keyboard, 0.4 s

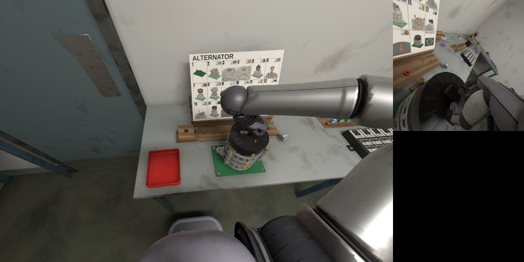R 187 410 281, 0 100 0, 99 0 11, 11, tips 15 23 91, 14 55 92, 5 37 52, -9 36 47. Base. Head -6 54. Camera 615, 0 81 58, 100 0 0

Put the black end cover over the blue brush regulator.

> f9 x11 thumb -2 0 0
